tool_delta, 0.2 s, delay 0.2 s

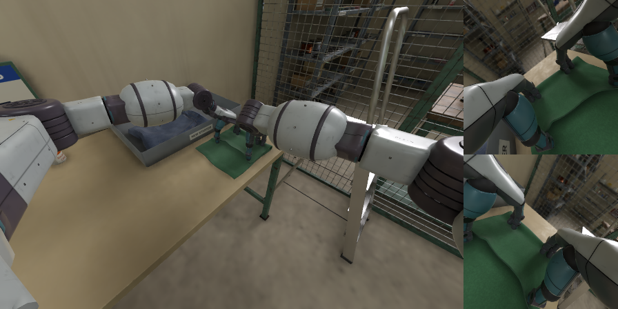R 101 496 604, 0 100 1, 49 0 87, 93, tips 21 0 153, 30 114 154, 5 114 154. L -22 498 706, 0 100 0, -78 0 -62, 96, tips 21 -2 153, 30 -118 154, 6 -119 154. Base. Head 29 41. Camera 1322, 0 66 75, 100 0 0

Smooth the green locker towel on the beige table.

R500496502499500500519t501490500i500508500m500510500 L500505502499500500508t500503500i501496499m500496501 B500500500 E500500
